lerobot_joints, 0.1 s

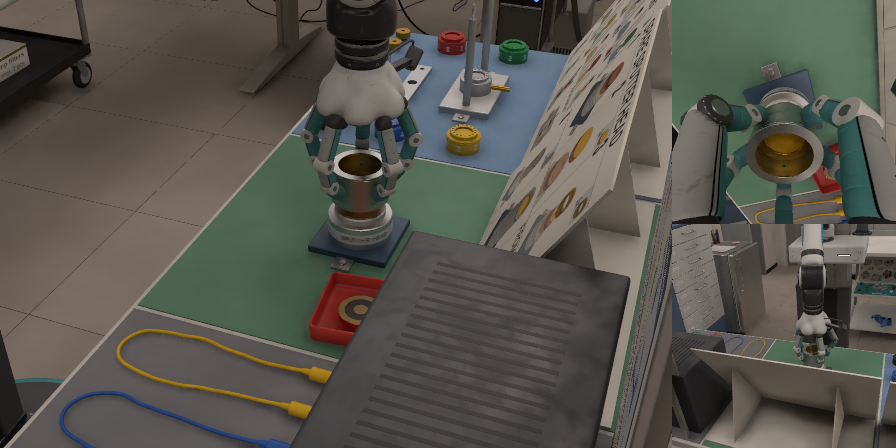R joints -10 48 94 0 38 85, 621 100 93, -1 0 -100, 25 -97 0, 63, tips 0 -39 146, 38 -12 146, 23 33 146, -24 32 146, -37 -12 146. Torso joints 817. Base. Camera 902 -790 664, -27 78 -57, 95 33 -1
{"j1.pos": -10.0, "j2.pos": 47.9, "j3.pos": 93.9, "j4.pos": 0.0, "j5.pos": 38.4, "j6.pos": 85.3, "grip.pos": 40, "thumb_x.pos": 0.0, "thumb_y.pos": -38.8, "thumb_z.pos": 145.5, "index_x.pos": 37.5, "index_y.pos": -11.7, "index_z.pos": 145.5, "middle_x.pos": 23.4, "middle_y.pos": 32.7, "middle_z.pos": 145.7, "ring_x.pos": -23.7, "ring_y.pos": 32.3, "ring_z.pos": 145.9, "little_x.pos": -37.5, "little_y.pos": -12.0, "little_z.pos": 145.8, "t1.pos": 816.9, "forward.pos": 0.0, "left.pos": 0.0, "turn_left.pos": 0.0}

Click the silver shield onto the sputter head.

{"j1.pos": -10.0, "j2.pos": 49.7, "j3.pos": 93.4, "j4.pos": 0.0, "j5.pos": 37.0, "j6.pos": 85.3, "grip.pos": 31, "thumb_x.pos": 0.0, "thumb_y.pos": -14.4, "thumb_z.pos": 134.5, "index_x.pos": 3.6, "index_y.pos": -1.0, "index_z.pos": 128.5, "middle_x.pos": 1.0, "middle_y.pos": 4.2, "middle_z.pos": 128.7, "ring_x.pos": -1.4, "ring_y.pos": 2.4, "ring_z.pos": 127.4, "little_x.pos": -2.5, "little_y.pos": -1.8, "little_z.pos": 127.8, "t1.pos": 816.9, "forward.pos": 0.0, "left.pos": 0.0, "turn_left.pos": 0.0}
